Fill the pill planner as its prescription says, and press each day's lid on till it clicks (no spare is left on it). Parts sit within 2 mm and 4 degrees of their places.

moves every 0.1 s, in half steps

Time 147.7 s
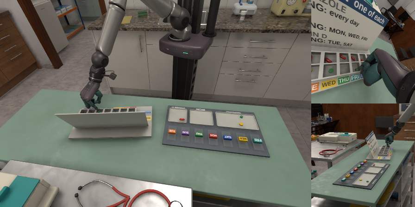C545 R423640389500600499442499418000t521544581i517548625m506544574r490540566l478539559e471524462

R507518501
R501514501
R501510501
R501506499
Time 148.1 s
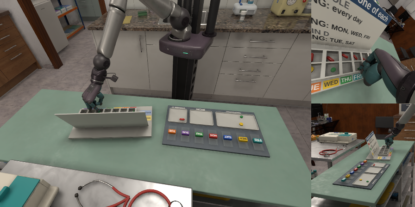C545 R424643389500600500442500418000t521544581i517548625m506544574r490540566l478539559e471525461

R504502496
R507502493
R508502491
R507502490
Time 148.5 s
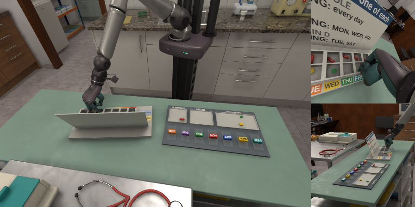C545 R424644388500600500442500418000t521544581i517548624m506544574r490540566l478539559e471526460

R505502491i500499500
R504492496
R501482499
R494468500
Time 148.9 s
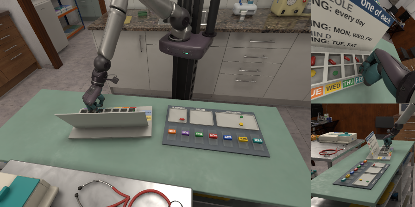C545 R425643386500600500442500418000t521544581i517547624m506544574r490540566l478539559e472525459

R485468502i500501500
R466472508
R451480510
R448484510
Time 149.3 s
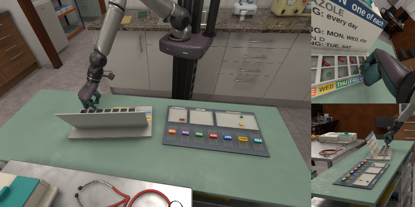C545 R420638387500600500442500418000t521544581i518545624m506544574r490540566l478539559e471525462

R455490508i500502501
R473494506
hold
hold
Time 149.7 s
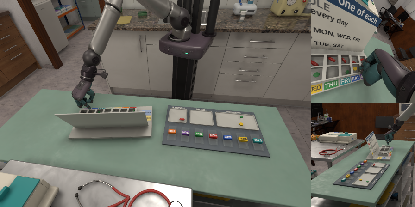C545 R414637388500600500442500418000t521544581i518547624m506544574r490540566l478539559e468527465

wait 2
R501498501
R509494502
R520486502
R540482501
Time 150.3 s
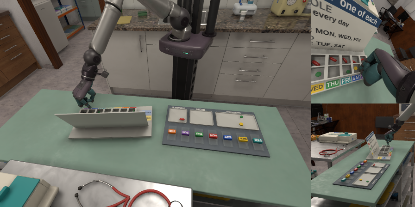C545 R416636388500600500442500418000t521544581i518547624m506544574r490540566l478539559e468526465

R561482501
R585490501
R605494500
R616498499
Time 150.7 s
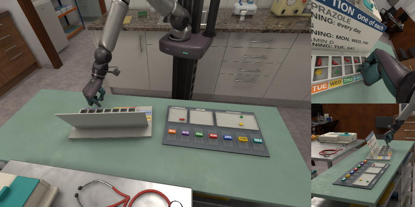C545 R430635387500600499442499418000t521544581i518547624m506544574r490540566l478539559e476519462

R620498500
R612500501
R599500503
R579506501
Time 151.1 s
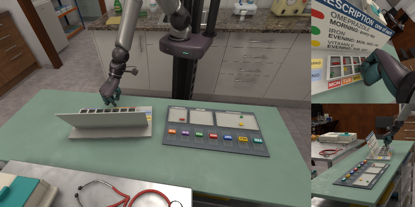C545 R449635387500600499442499418000t521544581i518547624m506544574r490540566l478539559e490511454

R558512501
R536514502
hold
R506504503
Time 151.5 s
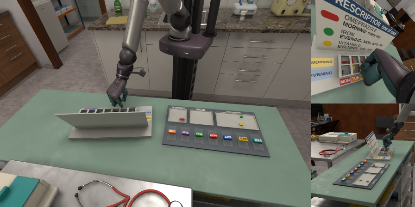C545 R455637387500600500442500418000t521544581i518547624m506544574r490540566l478539559e495510450

hold
hold
hold
R517502502
R536504502
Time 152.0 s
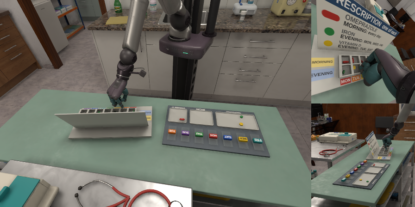C545 R456637387500600500442500418000t521544581i518547624m506544574r490540566l478539559e495510450

R558508501
R567512501
R560518502
R541522502
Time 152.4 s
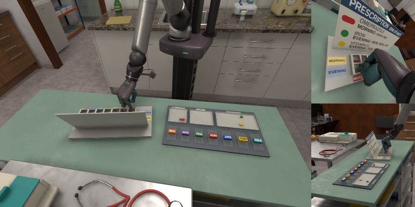C545 R467640387500600500442500418000t521544581i518547624m506544574r490540566l478539559e503510445

R520522502
R509520502
R503514503
R500508503
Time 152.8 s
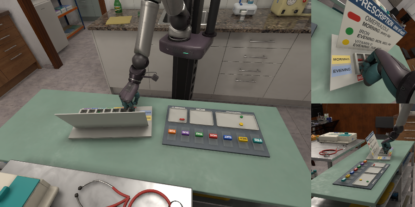C545 R469643387500600500442500418000t521544581i518547624m506544574r490540566l478539559e504512442

R497504503
R493502505i499501500
R492502506
R491502508
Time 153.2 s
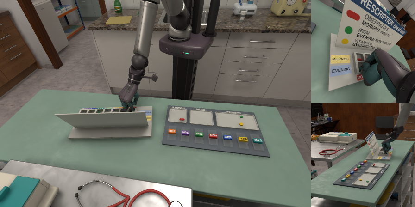C545 R468643388500600499442499418000t521544581i518546624m506544574r490540566l478539559e503512442

R491504508
R491502508
R493494505
R495482503
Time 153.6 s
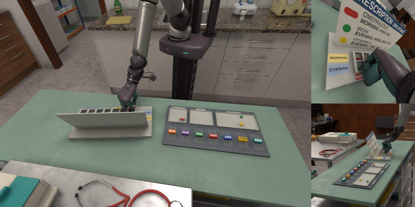C545 R466643388500600500442500418000t521544581i518546624m506544574r490540566l478539559e501512443

R492470500i500502501
R483468501
R464470498
R452478497
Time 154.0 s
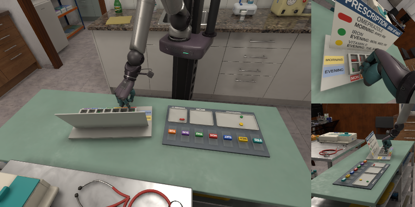C545 R463639388500600500442500418000t521544581i518548625m506544574r490540566l478539559e501510446

R446484497
R456490498
R473494500
R489496501
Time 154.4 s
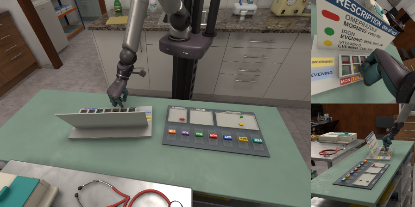C545 R455637387500600500442500418000t521544581i518548625m506544574r490540566l478539559e495510450

hold
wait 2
Rt500500507i499509502m500500504
Rt498492529i500528505m499502521
Rt495468542i501541503m499523542
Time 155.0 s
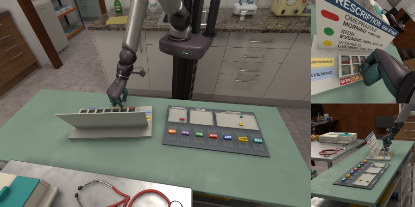C545 R455637387500600500442500418000t521544590i517555627m506543580r490540566l478539559e495510450

Rt495449535i503546500m500555546l501500500
Rt496454517i504532497m501553530
Rt498471501i504517497m501536510
Rt499488498i504511497m501518500
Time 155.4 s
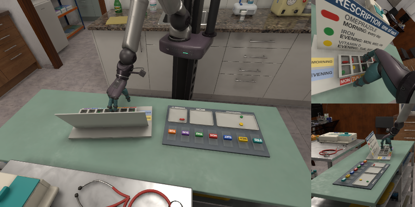C545 R455637387500600500442500418090t515493625i521599626m506597626r490540566l479539559e495510450

Rm501510499
hold
R501490501t500512501i501488500m500489499
R504476501i500489501m500488500
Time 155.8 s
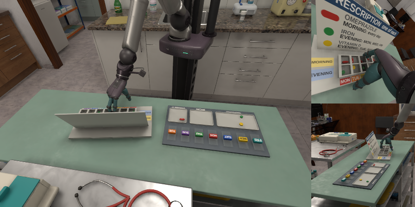C545 R455637387500600500442500418096t515490624i524602625m507604625r490540566l479539559e495510450

R521464500t500515501i500488500m500488500
R545460497500498500500t500511500i500489500m500488500
R573466496500494500500t500512500i500489500m500488500
R599480495500486500500t500512500i500488500m500488500
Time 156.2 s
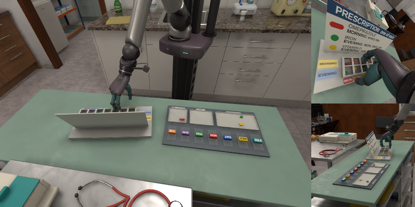C545 R462631387500600500443500418064t515507625i524585626m506586625r490540566l479539559e502505452

R616490491500482500500t500511500i500489500m500488500
R625498489500478500500t500510500i500488500m500488500
R626498482500476500500t500509500i500489500m500488500
R625500475500476500500t500508500i500494500m500495500
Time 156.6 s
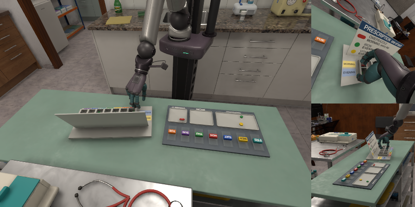C545 R482630385500600500453500411037t515520625i524571626m506572625r490540566l479539559e513502450

R623498462501476499500t500503500i500496500m500496500
R619500451501476499500t500503500
R611498439500476500500t501505499i500496499m500496499
R605500428500476500500t500501500i500499500m500499500
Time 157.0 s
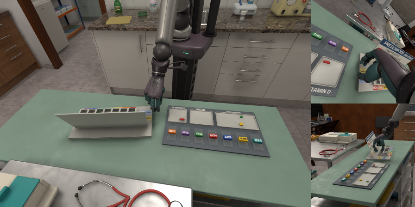C545 R501630378500600500465500406029t515524625i524568626m506568625r490540566l479539559e524502446

R596498420500478500500t500501500i500501500
R590498414500478500500
R582498418499482499500i500501500m500501500
R571500427499486499500
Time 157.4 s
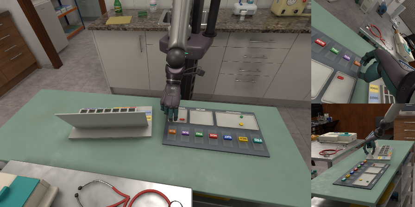C545 R519630361500600501480500402027t515526624i524568625m506567625r490540566l479539559e532506439

R556504443
R540510458
R525512475
hold
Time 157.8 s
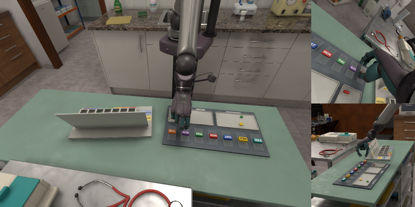C545 R527631353500600500483500402027t515526624i524568625m506568625r490540566l479539559e538510435

R504502498
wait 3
R499498501
R499500501
R500510500
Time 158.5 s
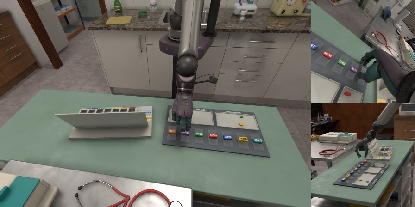C545 R528632352500600500483500402027t515526624i524568625m506568625r490540566l479539559e538511434

R504524498500498500500
R507540498
R507548498499496501500
R504548498
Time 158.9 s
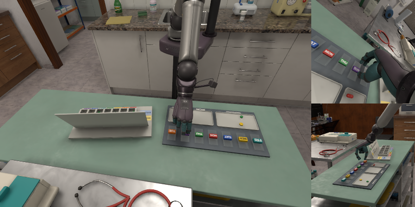C545 R529638351500600500484500401027t515526624i524568625m506568625r490540566l479539559e538515431

R503544500
R500534500
R500524503
R499514504
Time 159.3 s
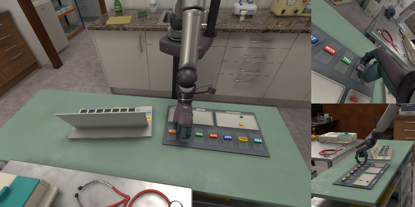C545 R529645351500600500485500401027t515526624i524568625m506568625r490540566l479539559e538519427

hold
hold
Rt500505500i500495500m500495500
hold
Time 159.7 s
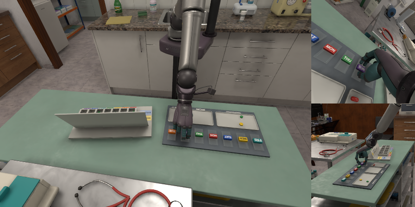C545 R529645351500600500484500401024t515527625i524566625m506566625r490540566l479539559e538520426

Rt500505500i500495500
Rt500506500i500495500m500495500
Rt500506500i500495500m500495500
Rt500507499i500499500m500498500
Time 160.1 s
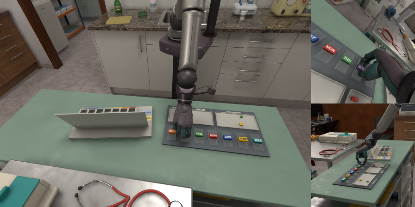C545 R529645351500600500484500401016t515530625i524561626m507561626r490540566l479539559e538520427

Rt500508499m500501499
Rt500505499i499496499m500498499
Rt500509497i499493498m500494498r500501498l500501498
Rr500500497l501500497
Rl501500497
R500500503t501509498r500500497l501501497
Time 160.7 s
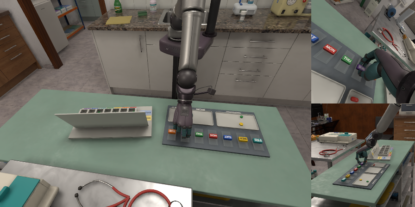C545 R529645351500600500484500401014t515532625i524561626m507561625r490540563l479539557e538520426

Rm499496499r500500497l501501497
hold
Rr500500497l500500498
hold
R500498503
